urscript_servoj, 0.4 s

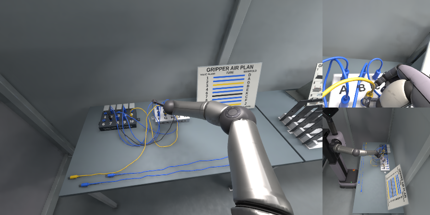R joints 95 23 53 71 55 43 -55, 677 -96 88, 27 32 -91, 76 -65 0, 9, tips 13 24 104, 13 55 105, 5 36 62, -8 34 56. Torso joints 824. Base. Camera 132 -10 678, 69 -7 -72, -11 -99 0
servoj([1.6632, 0.4037, 0.9293, 1.2395, 0.9604, 0.7495, -0.9605])
rq_move(225)
set_thumb([0.013, 0.024, 0.104])
set_index([0.013, 0.055, 0.105])
set_middle([0.005, 0.036, 0.062])
set_ring([-0.008, 0.034, 0.056])
set_torso([0.824])
set_base([0.000, 0.000, 0.0000])

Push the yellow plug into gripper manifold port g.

servoj([1.6809, 0.3563, 0.9206, 1.1891, 1.0789, 0.8087, -1.0863])
rq_move(226)
set_thumb([0.012, 0.023, 0.104])
set_index([0.013, 0.054, 0.105])
set_ring([-0.009, 0.034, 0.055])
set_base([0.000, 0.000, -0.0001])
